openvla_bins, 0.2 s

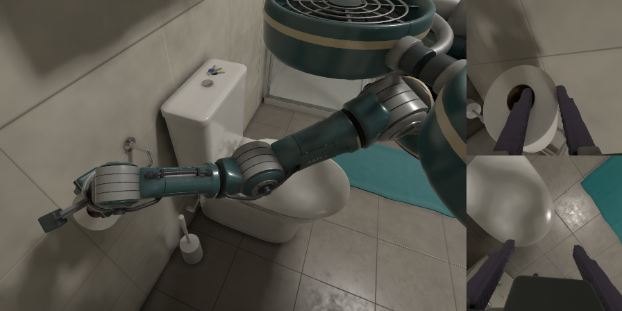R 398 -256 763, 1 68 73, 93 -28 25, 80. L -309 91 527, -64 21 74, -52 -82 -21, 33. Camera 1277, -1 -68 -74

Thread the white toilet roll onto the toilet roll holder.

128 128 128 128 128 128 255 124 151 140 143 121 107 83
